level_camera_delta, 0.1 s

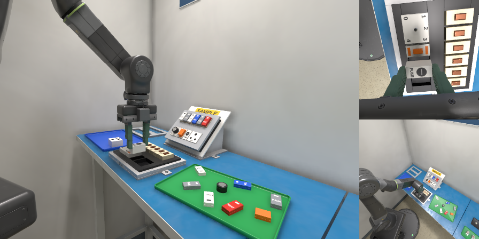R -125 177 554, 0 100 0, 76 0 65, 43. Camera 248, 1 17 98, 100 -4 0

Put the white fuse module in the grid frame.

R500509500500500500490
